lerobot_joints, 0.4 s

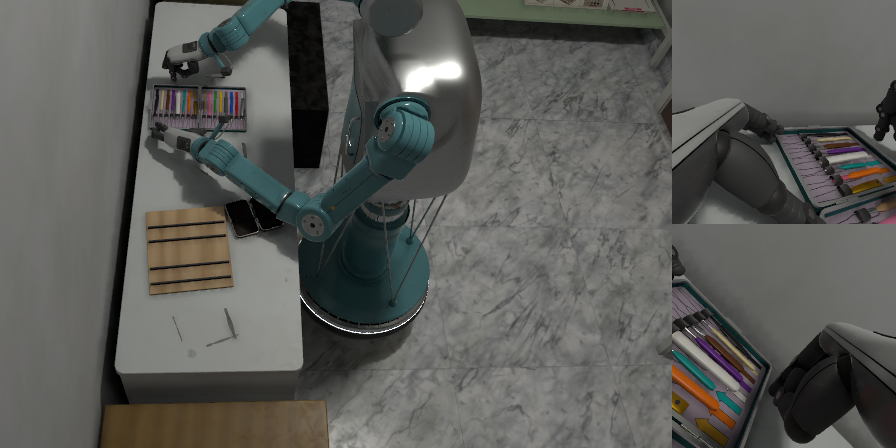R joints 61 48 -71 106 14 -62 66, 597 -237 214, 27 -8 -96, 96 2 27, 0, tips 21 44 81, 18 47 124, 6 43 75. L joints 36 8 -38 83 38 -35 46, 574 -62 200, 4 -82 -57, -100 1 -8, 96, tips 15 12 123, 21 -106 124, 4 -106 126. Torso joints 256. Base. Camera 435 1192 1598, -15 -56 -82, -99 7 13
{"right_j1.pos": 61.5, "right_j2.pos": 48.3, "right_j3.pos": -71.0, "right_j4.pos": 105.8, "right_j5.pos": 13.6, "right_j6.pos": -62.4, "right_j7.pos": 66.3, "right_grip.pos": 0, "right_thumb_x.pos": 21.0, "right_thumb_y.pos": 44.0, "right_thumb_z.pos": 80.5, "right_index_x.pos": 17.6, "right_index_y.pos": 47.4, "right_index_z.pos": 124.4, "right_middle_x.pos": 6.0, "right_middle_y.pos": 43.4, "right_middle_z.pos": 74.5, "left_j1.pos": 35.6, "left_j2.pos": 7.8, "left_j3.pos": -37.7, "left_j4.pos": 83.0, "left_j5.pos": 37.8, "left_j6.pos": -34.8, "left_j7.pos": 45.6, "left_grip.pos": 100, "left_thumb_x.pos": 15.0, "left_thumb_y.pos": 12.4, "left_thumb_z.pos": 122.9, "left_index_x.pos": 21.2, "left_index_y.pos": -105.7, "left_index_z.pos": 124.2, "left_middle_x.pos": 4.3, "left_middle_y.pos": -106.0, "left_middle_z.pos": 125.8, "t1.pos": 255.6, "forward.pos": 0.0, "left.pos": 0.0, "turn_left.pos": 0.0}

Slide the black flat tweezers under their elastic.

{"right_j1.pos": 64.2, "right_j2.pos": 39.5, "right_j3.pos": -71.3, "right_j4.pos": 93.9, "right_j5.pos": 14.0, "right_j6.pos": -60.8, "right_j7.pos": 64.1, "right_grip.pos": 0, "right_thumb_x.pos": 20.6, "right_thumb_y.pos": 44.4, "right_thumb_z.pos": 79.8, "right_index_x.pos": 17.3, "right_index_y.pos": 48.2, "right_index_z.pos": 124.3, "right_middle_x.pos": 6.2, "right_middle_y.pos": 43.6, "right_middle_z.pos": 74.9, "left_j1.pos": 35.7, "left_j2.pos": 7.8, "left_j3.pos": -37.7, "left_j4.pos": 83.0, "left_j5.pos": 38.0, "left_j6.pos": -34.8, "left_j7.pos": 45.5, "left_grip.pos": 100, "left_thumb_x.pos": 15.1, "left_thumb_y.pos": 12.3, "left_thumb_z.pos": 122.9, "left_index_x.pos": 21.2, "left_index_y.pos": -105.7, "left_index_z.pos": 124.2, "left_middle_x.pos": 4.2, "left_middle_y.pos": -106.1, "left_middle_z.pos": 125.8, "t1.pos": 255.9, "forward.pos": 0.0, "left.pos": 0.1, "turn_left.pos": 0.0}
